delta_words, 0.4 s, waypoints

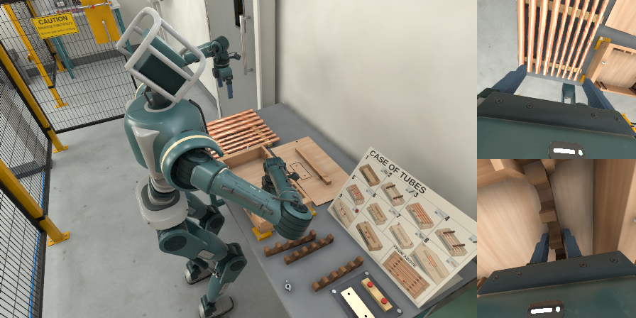R 68 913 758, 0 100 0, 42 0 -91, 30. L -114 642 1225, 0 100 3, 41 3 -91, 110. Base. Camera 941, -5 66 75, 100 8 0

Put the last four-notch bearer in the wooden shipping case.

R right 5 up 94 near 6 tipaway 0 L right 0 B500500500
